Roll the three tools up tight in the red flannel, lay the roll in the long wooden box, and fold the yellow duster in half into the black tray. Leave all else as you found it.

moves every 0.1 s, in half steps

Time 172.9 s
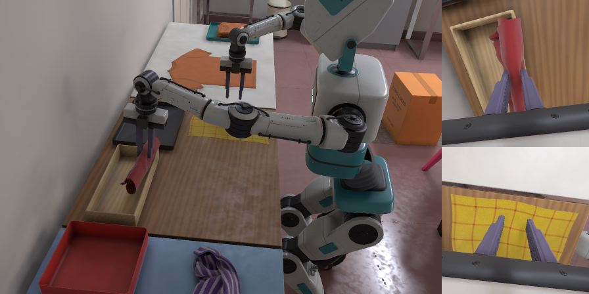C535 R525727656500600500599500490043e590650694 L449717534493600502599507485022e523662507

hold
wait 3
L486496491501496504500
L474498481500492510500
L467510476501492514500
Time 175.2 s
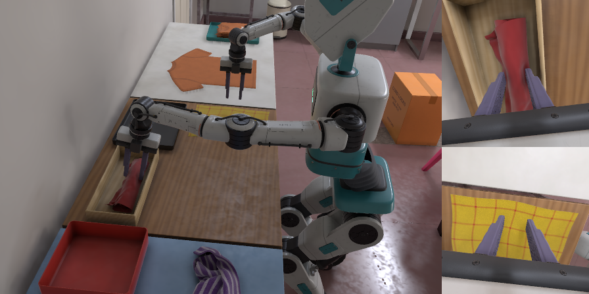C535 R525727656500600500599500490043e590650694 L439735529483598502598518492040e523671505

hold
hold
L502480500
L504454499
L509424502
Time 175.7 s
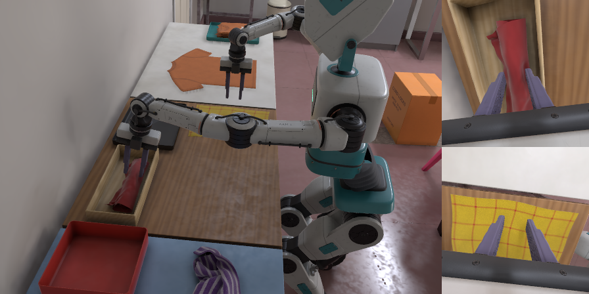C535 R525727656500600500600500490043e590650694 L440731529482598502598518492040e523669504

L516414509500498500503
L537436531
L559470554500500498506e506486458
L572496567e507492462
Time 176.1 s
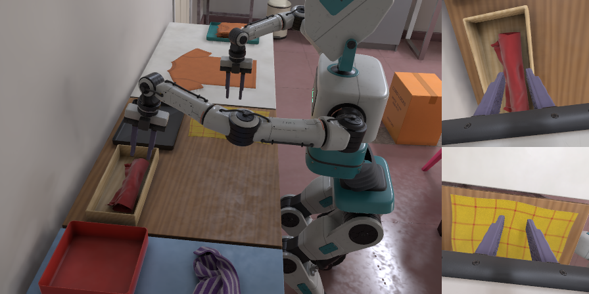C535 R525727656500600500600500490043e590650694 L447717535482598501598518493046e524663497

L576508575500500498504e506502476
L578514576
L578514576502500498503
L578514574
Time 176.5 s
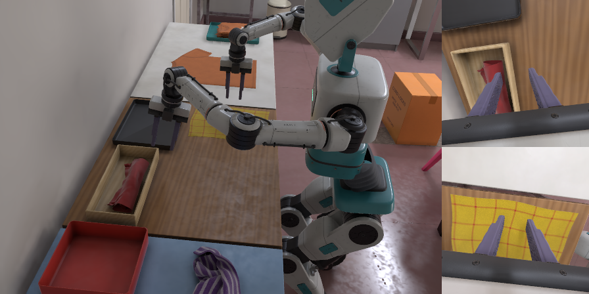C535 R525727656500600499599500490043e590650694 L462719549482598501598518492053e524664494

L578514576
L578514576
L578512576501502494500e496500533
L580512574500502492500
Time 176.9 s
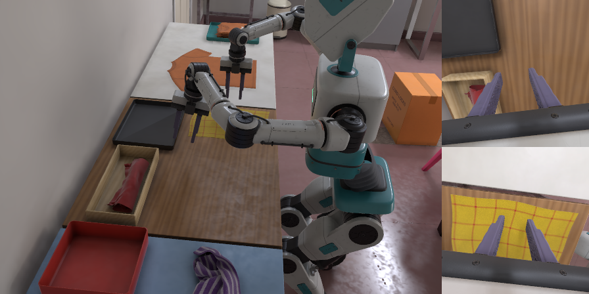C535 R525727656500600500599500490043e590650694 L480722568483599502598517492053e523665499

L580512574498502490497
L582512574498502490500
L580510574500500490500
L579508572500500490496
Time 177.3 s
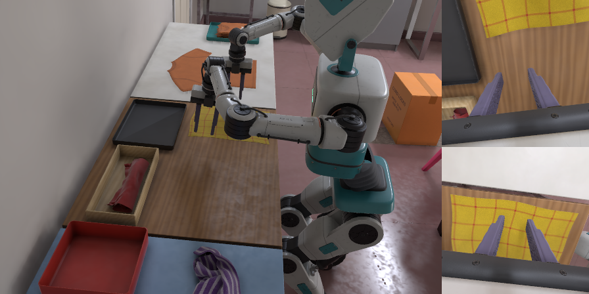C535 R525727656500600500599500490043e590650694 L498724584490599501599510491050e523666512

L579508572500502490496e506502564
L579510572500502490500e510500561
L577510569500502490500
L559508554500500492500
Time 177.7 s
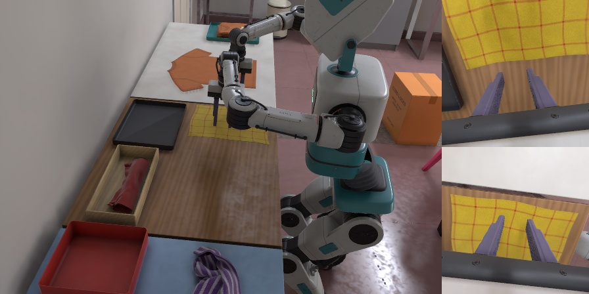C535 R525727656500600500599500490043e590650694 L515726600497600500599503490046e525667526

L540504537501500494500
L522502518
L507502507
hold
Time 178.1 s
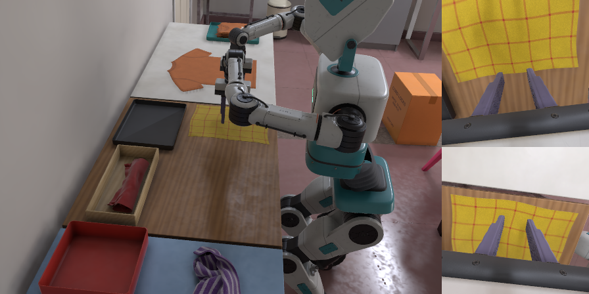C535 R525727656500600500600500490043e590650694 L521727605500600500600500490046e526667531

hold
R500516502 L500514500
R502534502 L500532502
R502552502 L500550502
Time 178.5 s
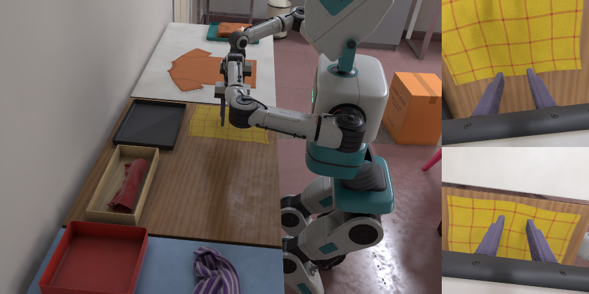C535 R526732657500600500599500490043e590651694 L521732606500600501600500490046e526669531

R500558502 L500560502
R502552502 L500552502
R500538502 L498538500
R500528500 L500528500
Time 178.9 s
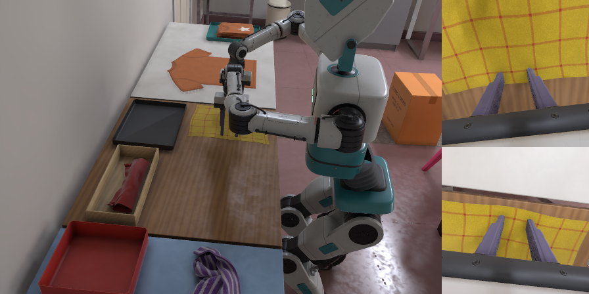C535 R526742657500600500599500490043e588655695 L521742606500600500600500490046e526675531

R500522500500500500493 L500522500500500500490
R500512498 L500512502
R500508498500500500490 L500510502500502500490
R499508496 L501510504500502500490
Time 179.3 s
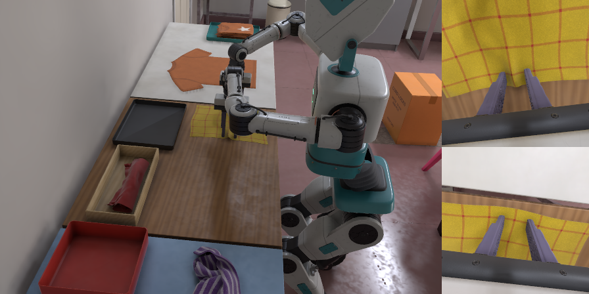C535 R526743657500600500599500490043e588656694 L521743606500600500599500490036e526677531

L500510502500500500490
R501508496 L499510504500500500490
R501508496 L498510502500500500490
R499508496498500500490 L499510504500500500490
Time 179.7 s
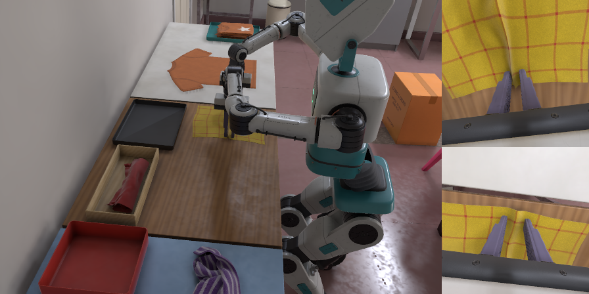C535 R526743656500600500599500490034e587656694 L521743607500600500599500490017e527677532

R499508496498500500490 L501510504500500500492e500494502
R499508496500500500490 L501510504500500500492e500496502
R499508496500500500490
R500508498498500500493
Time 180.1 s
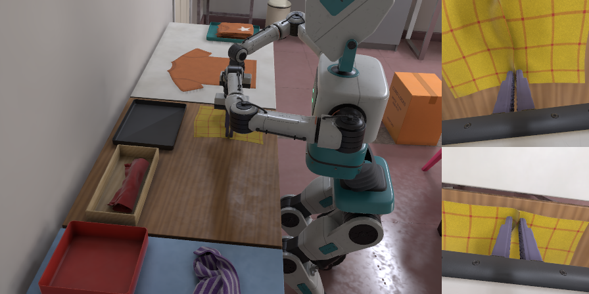C535 R526743656500600501599500490014e587656694 L521743607500600500600500490006e527676532

R500508498498500500493e500498500
Re498496498
R500510500500500500495
hold
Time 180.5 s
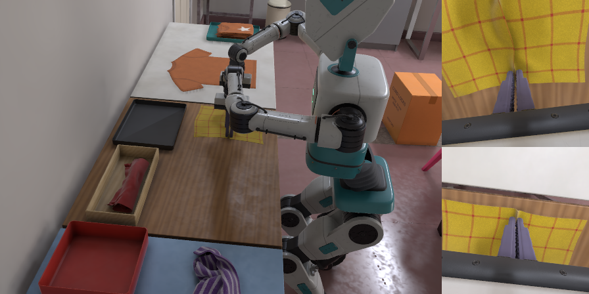C535 R526743655499600500599501490002e587655694 L521743607499600500600501490006e527675532

R502508500
L500508502
L500506502
L500502502
hold
L500500502500500500495
hold
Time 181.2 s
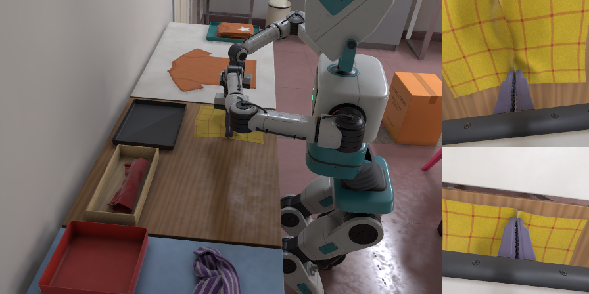C535 R526743655499600500599501490002e587655694 L521743607500600500599500490005e527675532

L500498502
hold
hold
hold
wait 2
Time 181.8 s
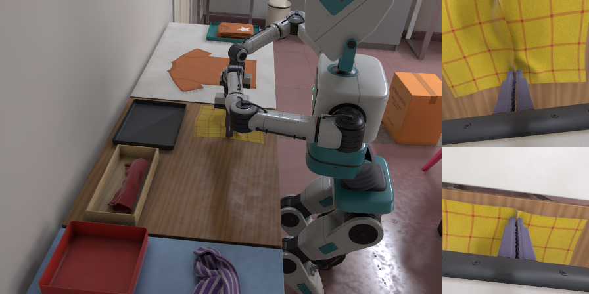C535 R526743655499600500599501490002e587655694 L521743607500600500599500490004e527675533

hold
hold
hold
R500486502 L500480498
R498458502498498500500 L495456497
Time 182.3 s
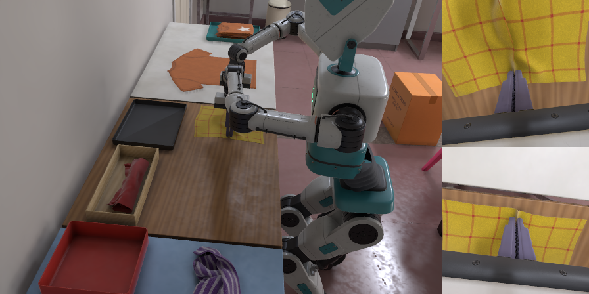C535 R526742656500600500599500490002e587655694 L521741607500600500600500490002e527674532

R488428502499498506500 L486432493501500506500
R476410501502498512500 L476418491502500512500
R459406498503500518500e509464494 L459412490502504520500
R444408493503500524500e504460489 L443410491503506526500
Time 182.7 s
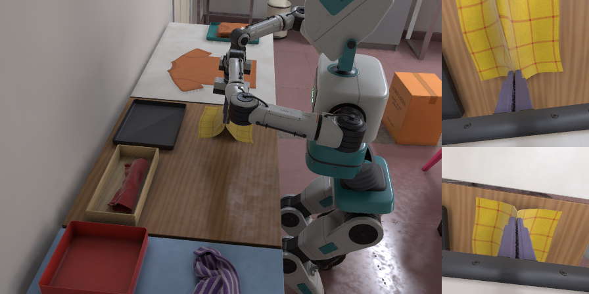C535 R520724656491600501599509491002e590649694 L515724606491600502599509489002e526665530

R435410490504500530500e502468489 L435410490503506528500
R431412489504500532500 L431412491504506530500
R420420489504500532500 L420422489504506532500
R410434487504500532500 L410434487506508531500e501462473
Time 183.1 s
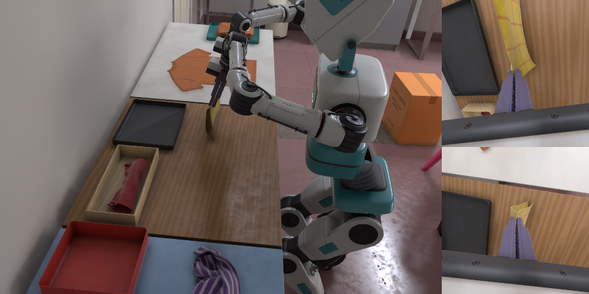C535 R505705653469595503595531491002e589643691 L500705603469595505594531485002e526654526

R399454485502500530500 L399454485506508529500e499474465
R393470482501500528500 L393470482505508527500
R391488483503500526500e453496467 L389486483507508525500
R391498483503500526500 L389498483507510525500
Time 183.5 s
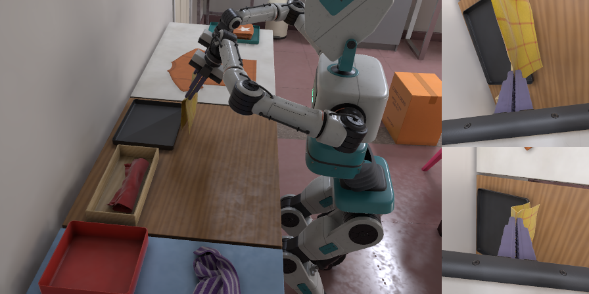C535 R482698649451587505587549492002e580641684 L477698600452587512585550481002e526652519

R391502483503500526500 L390502481507510523500
R391504483503500524500 L391504483507508523500
R391506487503500524500e447518457 L391506487507508523500
R392510491502500522500e450520455 L392510491506508521500
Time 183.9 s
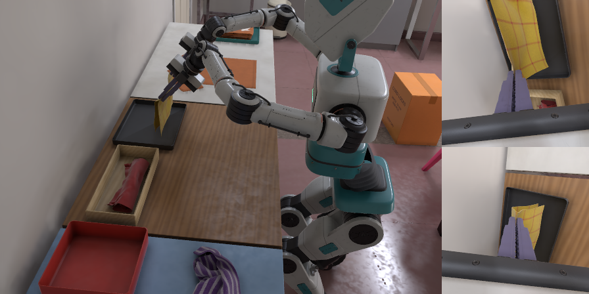C535 R458698645437577506577563493002e568644675 L453698595439577519574564478002e524657515

R398514498502500520500e450530455 L397514496506508519500
R401520503502502518500e450538451 L403520503505506515500
R404524509501502516500e451546446 L404522509505506515500
R411524511501500516500e452550444 L411524511505506513500
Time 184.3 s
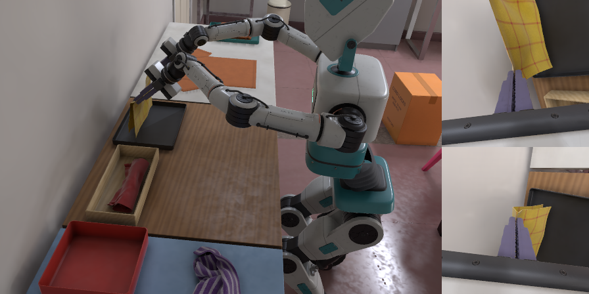C535 R437701645428569507569572493002e557652663 L431702595432569524565572477002e524663521

R429522510502500512500e463544446 L429520510504504511500
R449514508502500510500 L451512508504502509500
R474506505 L474508505
hold
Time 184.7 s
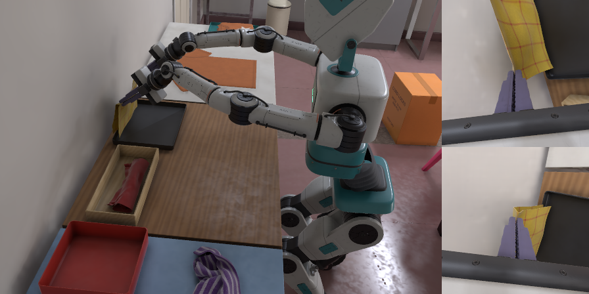C535 R425705646424564507564577493002e551659654 L420705596429564528560576477002e526667531

R498502502
hold
hold
hold
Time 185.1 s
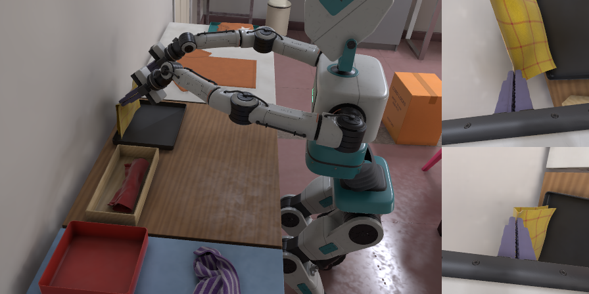C535 R425705646424564507564577493002e551660654 L419705597428564527560577477002e526667531

hold
hold
hold
hold
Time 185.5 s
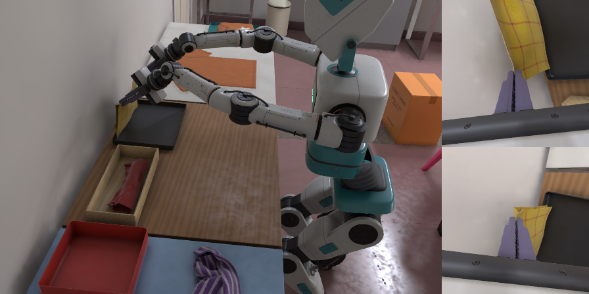C535 R425705646424564507564577493002e551660654 L419705597429564527560577477002e526667531

hold
hold
hold
hold
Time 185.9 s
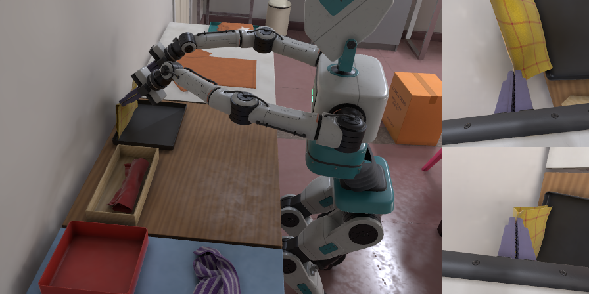C535 R425705646424564507564577493002e551660654 L420705597429564527560577477002e526667531

hold
hold
hold
hold
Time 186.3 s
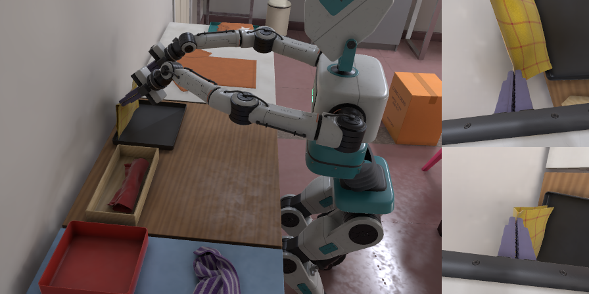C535 R425705646424564507564577493002e551660654 L420705597429564527560577477002e526667531

hold
hold
hold
hold
hold
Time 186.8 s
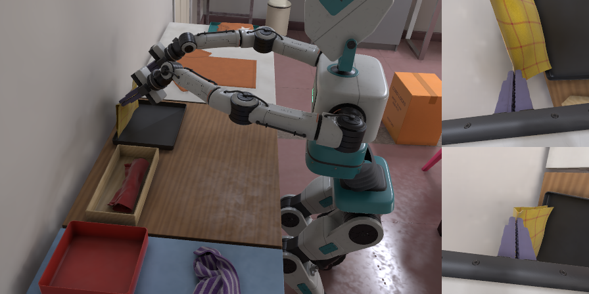C535 R425705646424564507564577493002e551660654 L420705597429564527560577477002e526667531

R520510498499500496500 L520510498499498496500
R540522496500500492500 L540522496496496493500
R554532495500500490500 L553534492496492491500
R560542494498500490500 L560542492496490489500
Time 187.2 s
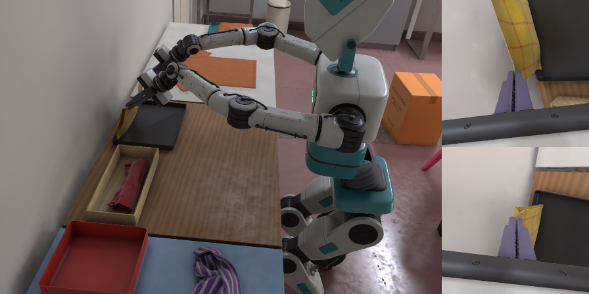C535 R432709646427568507567574493002e554658661 L427709596430568524564574478002e524667524

R560550492498500490500e524490540 L560550492496490491500e496502468
R558552493498500492500e523490534 L558554493498490492500
R556552493498500492500 L556554493498490492500
R556554495498500492500 L556554495498490492500
